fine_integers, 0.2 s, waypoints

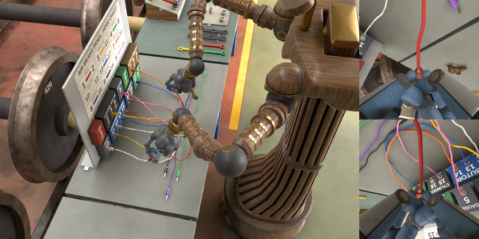R 615 -24 258, 47 -21 -86, 88 9 46, 0, tips 0 28 134, -29 2 101, 4 16 173, -15 -5 174. L 610 416 257, 46 23 -86, -89 5 -46, 0, tips 0 -28 134, -30 -2 101, 4 -15 174, -15 5 174. Base. Camera 221 1337 1705, 17 -62 -77, -98 -22 -4
61458,-2366,25751,18211,18901,2428,0,0,2811,13354,-2927,207,10083,352,1588,17350,-1533,-461,17370,61019,41648,25703,-18595,18496,-2275,0,0,-2816,13430,-2951,-191,10058,372,-1536,17386,-1480,501,17355,0,0,0

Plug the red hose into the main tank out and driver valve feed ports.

63095,2073,25925,17335,20293,3712,0,0,3456,12178,-2540,1,11394,-572,491,16660,-435,370,16701,61377,41060,25728,-18332,18862,-2659,0,0,-3405,12144,-2546,0,11302,-338,-387,16654,-354,-310,16646,9,4,0
